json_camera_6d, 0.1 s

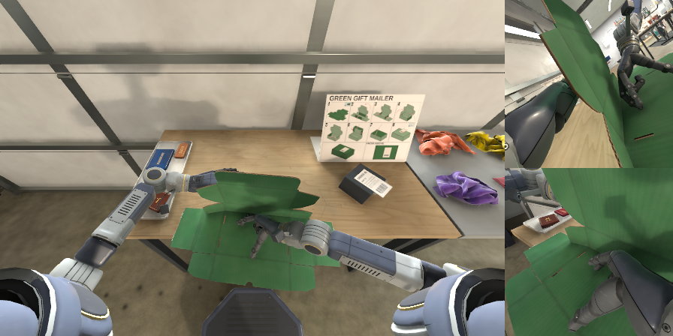R -19 234 589, -63 67 39, -37 -70 62, 96, tips 15 -12 123, 24 106 124, 5 103 125, -10 41 66, -22 39 60. L -95 100 641, 61 48 63, -79 46 42, 28, tips 54 -106 73, 27 -144 96, 5 -154 102, -18 -145 97, -40 -123 85. Base. Head 0 49. Camera 1401, 0 -66 -75
{"right": {"position": [-0.019, 0.234, 0.589], "rotation": [-0.687, -0.245, -0.684, -0.366, -0.697, 0.617], "gripper": 0.096, "thumb": [0.015, -0.012, 0.123], "index": [0.024, 0.106, 0.124], "middle": [0.005, 0.103, 0.125], "ring": [-0.010, 0.041, 0.066], "little": [-0.022, 0.039, 0.060]}, "left": {"position": [-0.095, 0.100, 0.641], "rotation": [0.088, 0.748, -0.658, -0.786, 0.458, 0.416], "gripper": 0.028, "thumb": [0.054, -0.106, 0.073], "index": [0.027, -0.144, 0.096], "middle": [0.005, -0.154, 0.102], "ring": [-0.018, -0.145, 0.097], "little": [-0.040, -0.123, 0.085]}, "base": [0.000, 0.000, 0.000], "head": [0.001, 0.852]}

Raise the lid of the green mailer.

{"right": {"position": [-0.017, 0.242, 0.597], "rotation": [-0.702, -0.256, -0.664, -0.367, -0.669, 0.646], "gripper": 0.096, "thumb": [0.015, -0.013, 0.122], "index": [0.024, 0.106, 0.124], "middle": [-0.001, 0.109, 0.126], "ring": [-0.010, 0.041, 0.066], "little": [-0.021, 0.039, 0.059]}, "left": {"position": [-0.098, 0.125, 0.607], "rotation": [0.061, 0.750, -0.659, -0.803, 0.429, 0.414], "gripper": 0.030, "thumb": [0.058, -0.104, 0.073], "index": [0.026, -0.144, 0.096], "middle": [0.005, -0.154, 0.102], "ring": [-0.017, -0.145, 0.097], "little": [-0.040, -0.123, 0.085]}, "base": [0.000, 0.000, 0.000], "head": [0.002, 0.851]}
